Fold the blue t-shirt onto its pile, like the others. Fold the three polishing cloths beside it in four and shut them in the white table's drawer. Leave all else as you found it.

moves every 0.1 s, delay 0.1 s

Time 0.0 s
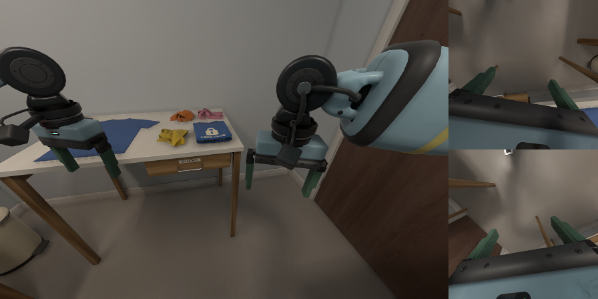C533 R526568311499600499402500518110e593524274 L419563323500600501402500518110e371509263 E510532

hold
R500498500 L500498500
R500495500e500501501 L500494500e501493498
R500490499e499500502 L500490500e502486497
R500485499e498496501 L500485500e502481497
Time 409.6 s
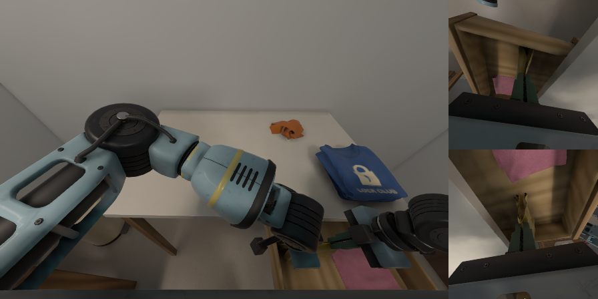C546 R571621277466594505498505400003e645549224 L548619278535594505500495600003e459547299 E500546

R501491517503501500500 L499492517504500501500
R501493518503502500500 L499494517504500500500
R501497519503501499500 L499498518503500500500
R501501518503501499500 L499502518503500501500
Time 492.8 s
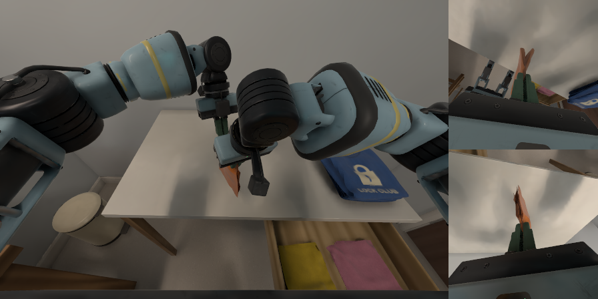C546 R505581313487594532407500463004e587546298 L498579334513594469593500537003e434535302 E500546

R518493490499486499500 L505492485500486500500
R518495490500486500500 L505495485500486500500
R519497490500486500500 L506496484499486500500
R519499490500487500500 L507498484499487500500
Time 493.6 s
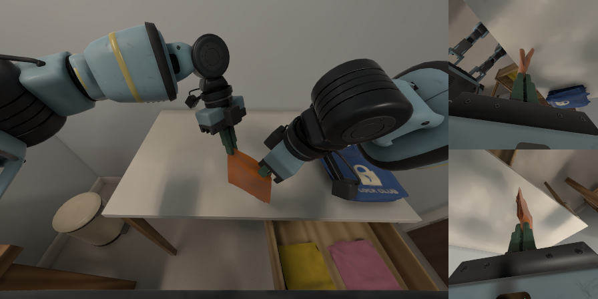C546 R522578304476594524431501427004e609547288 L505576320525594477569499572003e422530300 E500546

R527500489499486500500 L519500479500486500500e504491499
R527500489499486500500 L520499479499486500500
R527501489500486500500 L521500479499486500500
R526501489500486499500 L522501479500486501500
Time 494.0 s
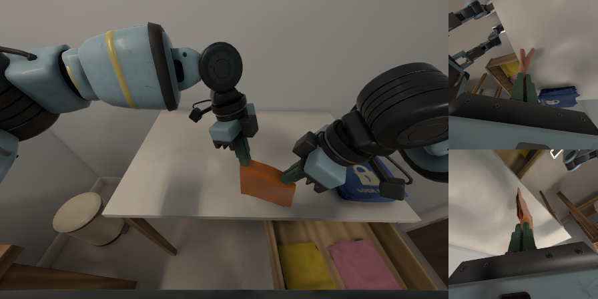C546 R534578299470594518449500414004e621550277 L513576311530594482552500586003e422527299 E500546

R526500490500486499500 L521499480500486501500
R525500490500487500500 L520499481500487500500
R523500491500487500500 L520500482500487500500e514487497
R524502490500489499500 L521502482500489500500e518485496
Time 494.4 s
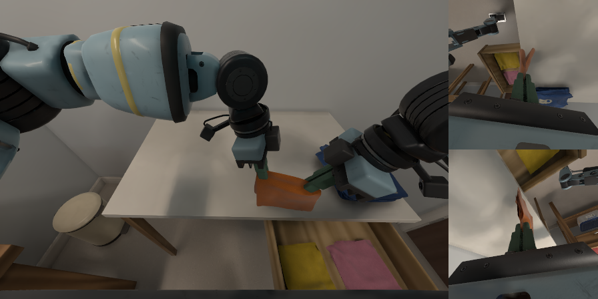C546 R545578295467594512467500405004e631551265 L523576302532594489533500595003e428523298 E500546

R526504490500492499500 L522503482500491500500
R526506489501493499500 L523505482501492500500
R525508489501493500500 L523508482501493500500
R524511490501493500500 L522510483501493500500
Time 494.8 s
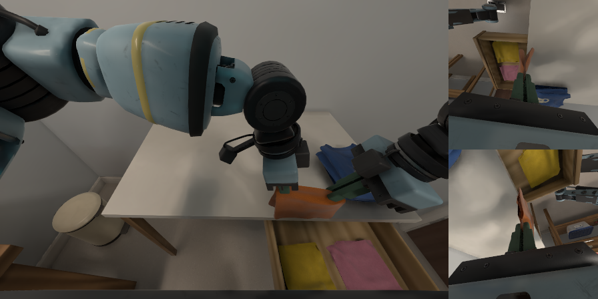C546 R556580290467594508480502402004e638550251 L533578294534594495519499598003e436517297 E500546

R523512491501493499500 L522512484501493500500
R522514492501492499500 L521514485501492500500
R521518493501492500500 L520517487501491499500e526494493
R516522496501493500500 L516522492502493499500
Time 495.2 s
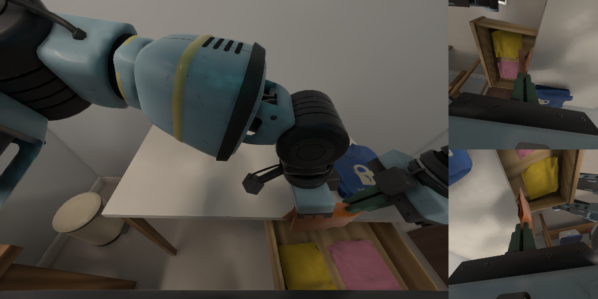C546 R566586286466594506492503400004e643549236 L543584287534594500507497600003e448515295 E500546

R512526499502495499500 L511526497502495500500
R508529501503498499500 L507529501502497500500e512517504
R505530502 L505530502503499500500e509524507
R503530503503501500500 L503531502503499500500e506528508
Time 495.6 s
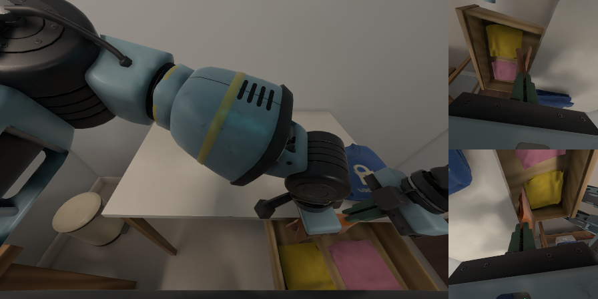C546 R571598285466594507498506400004e644548228 L547596286535594505500494600003e456518294 E500546

R502530504504501500500 L501530503503499500500e506526506
R501530505503500500500 L500530505503500500500
R501528507503501499500 L500529507504500500500
R501522508503501499500 L500523507503499500500e504516503
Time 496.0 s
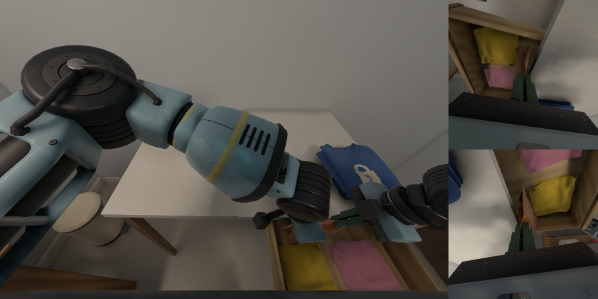C546 R572611287466593511497511401004e645549226 L548609287535593510499489599003e459528297 E500546

R500516506503500500500e500503503 L500516506502499500500e499520504
R500508504 L499508504e498514503
hold
hold
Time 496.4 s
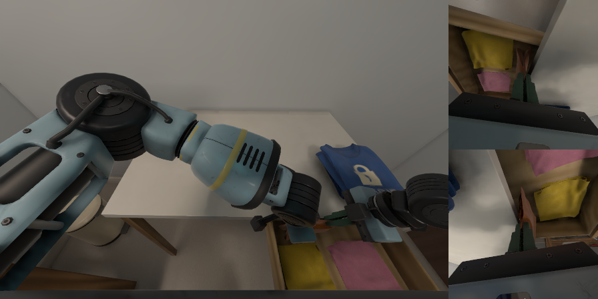C546 R572617290466593514497514401004e644551228 L548615290535593513499487599003e459536298 E500546

hold
hold
hold
hold
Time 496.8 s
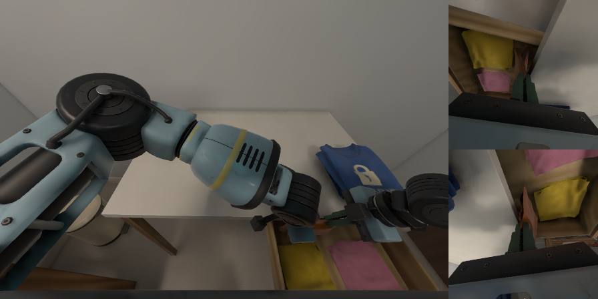C546 R572617290466593514497514401004e644551228 L548615290535593513499487599003e459536298 E500546

hold
L500500500
hold
hold
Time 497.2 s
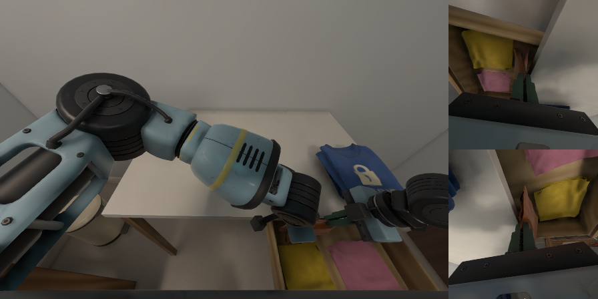C546 R572617290466593514497514401004e644551228 L548615290535593513498487599003e459536298 E500546

R501503500 L500502500
R501505499 L500506499
R501508497 L501509498
R501510495499500500500 L501510496
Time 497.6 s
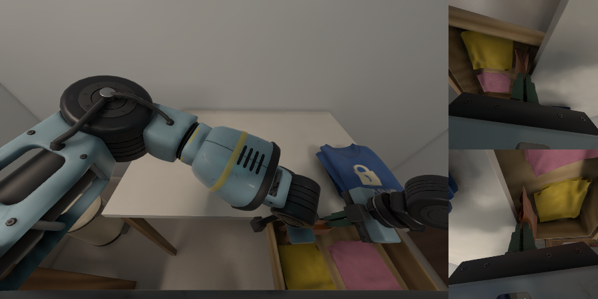C546 R572619289466593514497514401004e644551228 L548617289534593513499487599003e460537298 E500546

R500509492498500500500 L500508492
R500506489 L500506489499500500500
R500504488499500500500 L500504488498500500500
R500504487498500500500 L499504487498501500500
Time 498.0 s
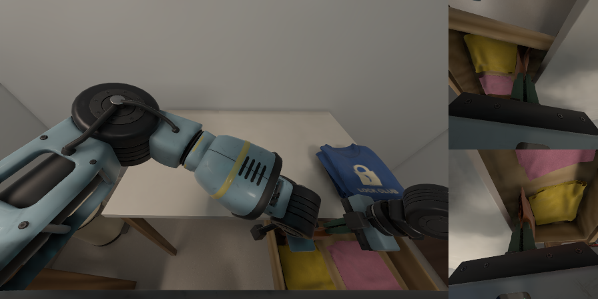C546 R572622285466593512497512401004e645551227 L549620286534593512498488599003e461539298 E500546

R500504487498500500500 L499504487498501500500
R500504488498499500500 L500504487498500500500
R500504488497499500500 L500503487497500500500
R500504487 L500503488e499508501
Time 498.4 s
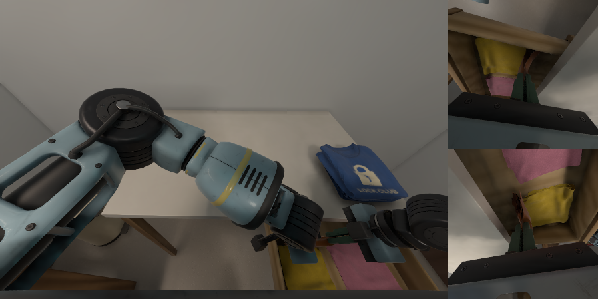C546 R572624280466593509498509400004e645549224 L548622280535593509499491600003e462541298 E500546

R500504487498500500500 L500504488498501500500e499512501
R500505487497500500500 L499505487497501501500e499513501
R500505488497499500500 L499505488497500501500
R500506489497499500500 L500506488497500500500
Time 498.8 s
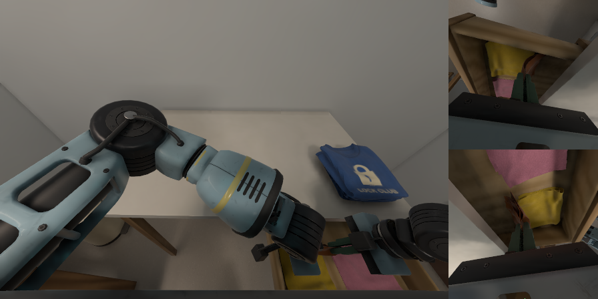C546 R572626274466594505498505400004e645548222 L548624275534594505500495600003e462545298 E500546

R500507489 L500507488
R500507489498500499500 L500507489498501500500
R500506491497500500500 L500505492498501500500
R500505494498499500500 L500504495498500500500
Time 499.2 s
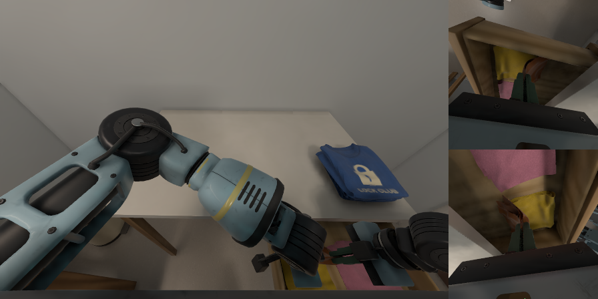C546 R572629269466594502498501400004e645548221 L548627270534594501501498600003e463548298 E500546

L500503497
hold
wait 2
R500501499 L500500499
R500503498499500500500 L500502497499500500500
